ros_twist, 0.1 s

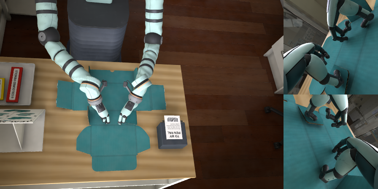R 632 18 1, 1 0 -100, 86 51 1, 26, tips 15 13 91, 13 68 92, 5 37 62. L 654 116 19, 29 -3 -96, -80 54 -26, 26, tips 17 -12 90, 13 -66 91, 5 -37 62. Base. Camera 1066 -64 1221, -40 21 -89, 7 98 19

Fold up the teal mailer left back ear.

right_twist: {linear: {x: 0.000, y: 0.000, z: 0.000}, angular: {x: 0.00, y: 0.00, z: 0.00}}
right_gripper: {position: 0.034}
right_thumb: {thumb_x: 0.000, thumb_y: 0.000, thumb_z: 0.000}
right_index: {index_x: 0.000, index_y: 0.000, index_z: 0.000}
right_middle: {middle_x: 0.000, middle_y: 0.000, middle_z: 0.000}
left_twist: {linear: {x: 0.000, y: 0.063, z: 0.098}, angular: {x: 0.05, y: -0.01, z: -0.09}}
left_gripper: {position: 0.026}
left_thumb: {thumb_x: 0.000, thumb_y: 0.000, thumb_z: 0.000}
left_index: {index_x: 0.000, index_y: 0.000, index_z: 0.000}
left_middle: {middle_x: 0.000, middle_y: 0.000, middle_z: 0.000}
cmd_vel: {linear: {x: 0.000, y: 0.000}, angular: {z: 0.00}}
